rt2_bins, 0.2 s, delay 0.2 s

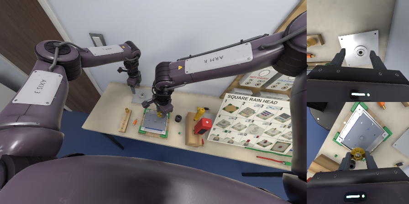R 415 16 135, -1 -1 -100, 74 67 -1, 38. L 612 217 94, 0 0 -100, 99 -17 0, 68. Base. Camera 130 14 637, 58 9 -81, 16 -99 0

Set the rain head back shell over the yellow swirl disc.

0 126 136 111 128 128 128 180 129 122 113 128 128 128 98 128 128 128
